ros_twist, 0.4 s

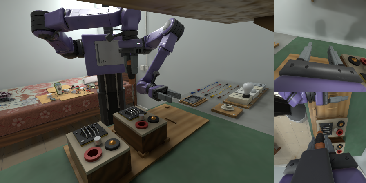R 470 21 1082, -1 0 -100, 90 43 0, 30. L 524 203 948, 94 35 -6, 35 -94 0, 54. Camera 1036 -143 1184, -90 30 -32, 32 95 -4

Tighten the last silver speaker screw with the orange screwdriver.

right_twist: {linear: {x: 0.003, y: 0.007, z: 0.000}, angular: {x: 0.01, y: -0.01, z: 1.95}}
right_gripper: {position: 0.000}
left_twist: {linear: {x: 0.000, y: 0.000, z: 0.000}, angular: {x: 0.00, y: 0.00, z: 0.00}}
left_gripper: {position: 0.054}
